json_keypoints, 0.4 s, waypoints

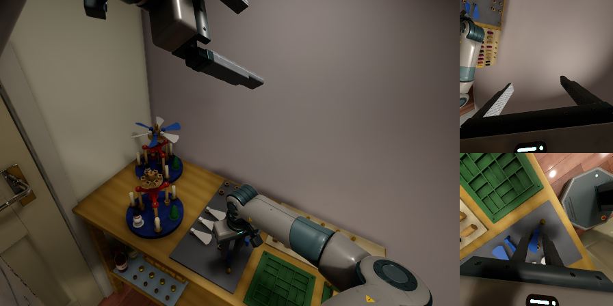R 544 -89 864, 0 0 -100, -86 51 0, 33. L 518 -40 1504, 87 -20 -44, 46 64 61, 128. Base. Camera 163 -259 1610, 66 40 -63, 60 -79 12
{"right": {"points": [544.6, -89.0, 984.5, 566.7, -102.3, 864.4, 521.5, -75.4, 864.6]}, "left": {"points": [413.3, -15.7, 1556.9, 552.0, 8.0, 1549.2, 484.4, -87.3, 1458.4]}, "base": [0.0, 0.0, 0.000]}

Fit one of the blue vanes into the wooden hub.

{"right": {"points": [546.1, -87.8, 974.5, 564.5, -98.8, 854.4, 527.0, -76.5, 854.5]}, "left": {"points": [413.2, -15.6, 1557.0, 551.9, 8.2, 1549.3, 484.3, -87.2, 1458.6]}, "base": [-0.1, -0.1, 0.000]}
